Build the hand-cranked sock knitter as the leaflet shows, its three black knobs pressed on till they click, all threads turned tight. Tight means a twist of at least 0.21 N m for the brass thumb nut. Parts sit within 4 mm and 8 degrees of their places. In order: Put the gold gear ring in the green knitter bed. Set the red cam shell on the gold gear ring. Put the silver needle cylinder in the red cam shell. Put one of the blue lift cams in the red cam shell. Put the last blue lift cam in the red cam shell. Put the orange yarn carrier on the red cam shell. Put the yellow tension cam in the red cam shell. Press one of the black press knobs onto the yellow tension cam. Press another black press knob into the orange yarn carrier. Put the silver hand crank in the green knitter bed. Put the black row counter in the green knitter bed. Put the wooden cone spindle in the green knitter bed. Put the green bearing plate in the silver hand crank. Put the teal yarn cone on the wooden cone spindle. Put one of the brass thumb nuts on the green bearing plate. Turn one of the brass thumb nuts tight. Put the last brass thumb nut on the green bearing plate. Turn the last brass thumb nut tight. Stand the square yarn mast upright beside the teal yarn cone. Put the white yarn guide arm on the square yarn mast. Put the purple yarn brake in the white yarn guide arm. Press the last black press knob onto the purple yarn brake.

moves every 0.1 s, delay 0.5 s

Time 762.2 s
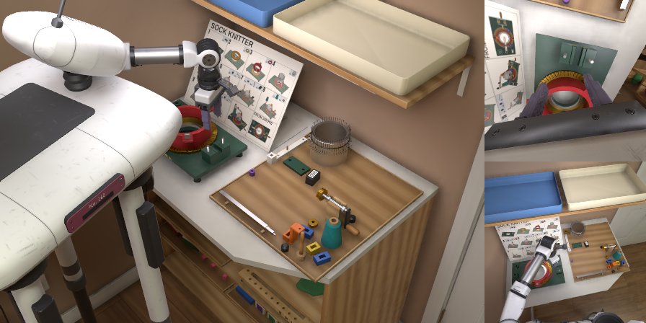C541 R475759591500600501459502409064e386698571

R555505498500503500500
R555501498500503499500
R555500498500503499500
R555499499
R555500499500502500500
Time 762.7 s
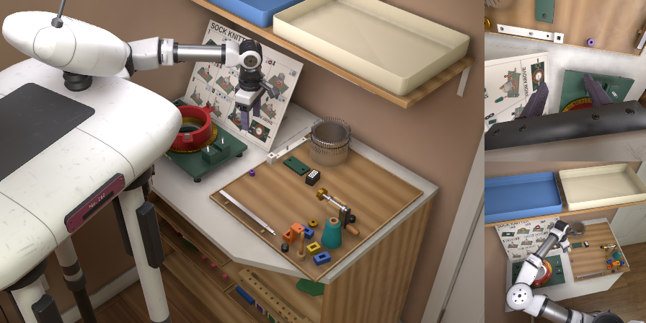C541 R504761591500600501455501411064e414699581

R555500498500503500500
R554500498500503499500
R547503499500502499500
R538507500500502500500
R524513500
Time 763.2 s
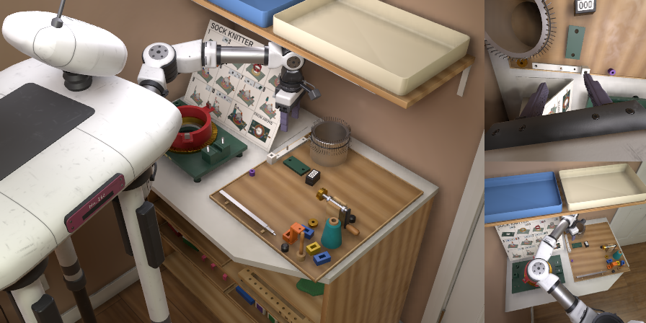C541 R533762590500600500450500413064e443703581

R512515500501501499500
R504511501
hold
hold
hold
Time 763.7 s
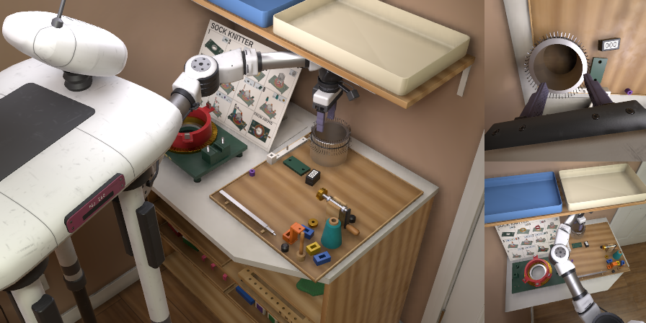C541 R559764590500600499446499416064e471708572

R499510501
R499520501
R499521501499501501500
R499515500
R500509500500500500500
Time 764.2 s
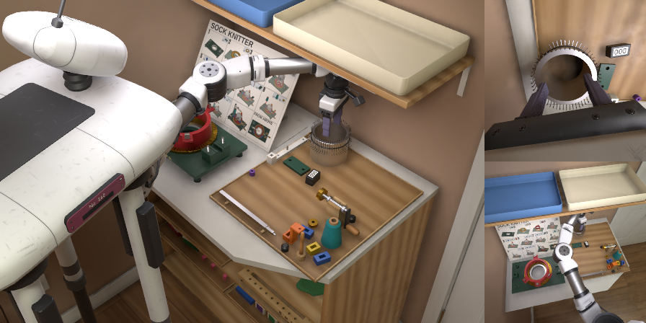C541 R562768590500600500446500416064e474711571

R500506500501500500516
R500503500500500500500
R500501500
hold
hold
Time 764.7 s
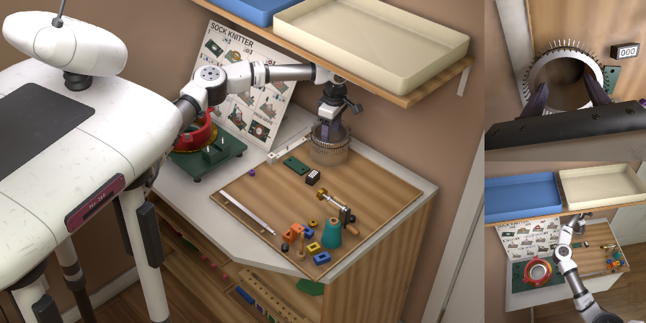C541 R562776590500600499445499417064e474715572

hold
hold
hold
hold
hold
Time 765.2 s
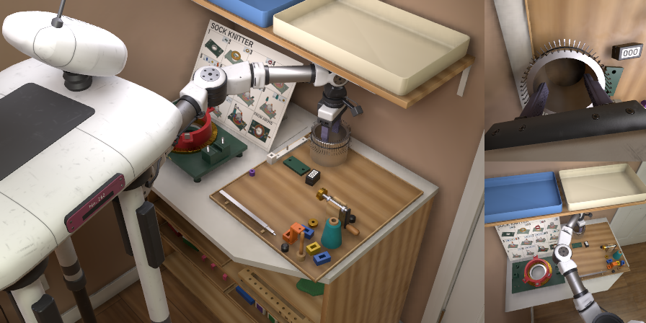C541 R562777591500600499445499416064e473715572

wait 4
R499494500
R498487499
R493480495
R486476489
R474476483
R465478478
R457480476
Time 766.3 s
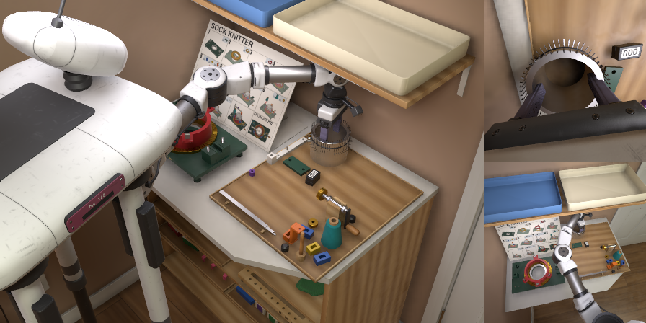C541 R562777590499600499445499416076e473715572

R452484475
R449490476500500500500
R447494479
R446494483
R445490487
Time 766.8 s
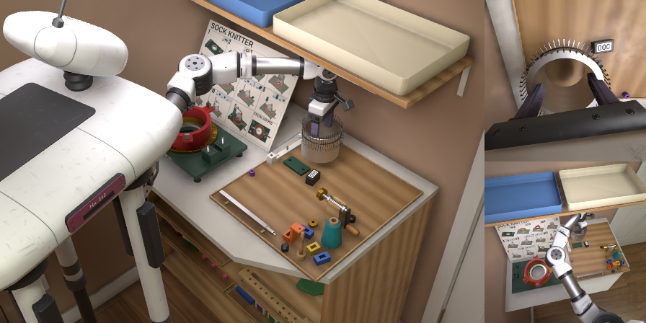C541 R552767584500600500445500416076e462708577

R446483493
R447477498e449501500
R448476503e449506498
R448479508e448504494
R448482514
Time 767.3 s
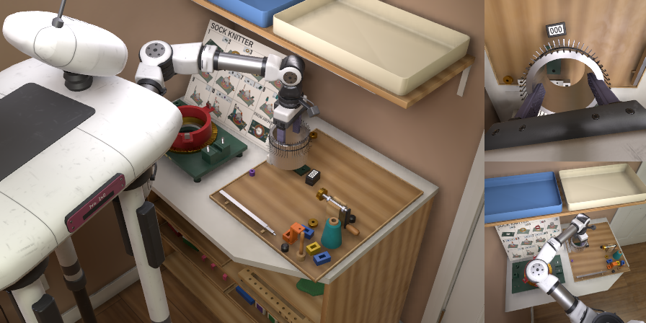C541 R526763572500600500445500416076e436700581

R449483519
R451485525
R453485530e455497480
R456485533e461495479
R458484536
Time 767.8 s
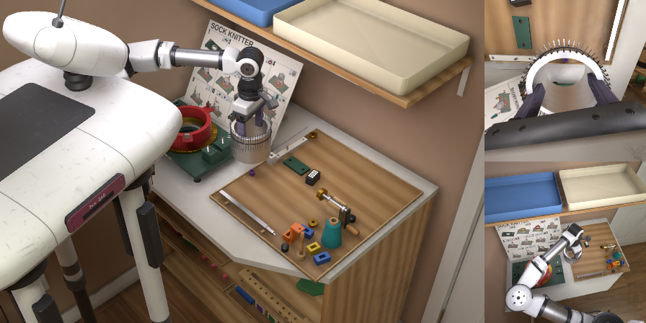C541 R498754570500600500445500416076e408699580

R461485539
R463487541
R467494541
R471503538
R480516529
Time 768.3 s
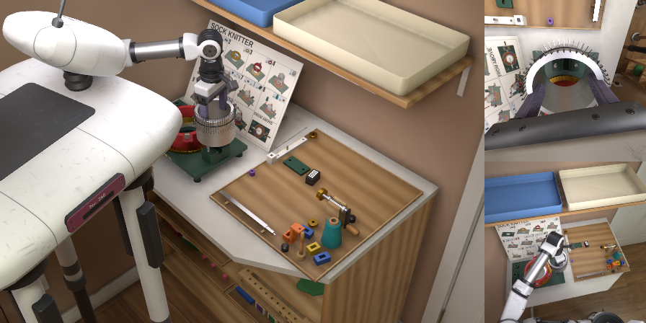C541 R473747583500600500445500416076e384699570

R488525519
R495527509
R498524503
R500517500
R500512500
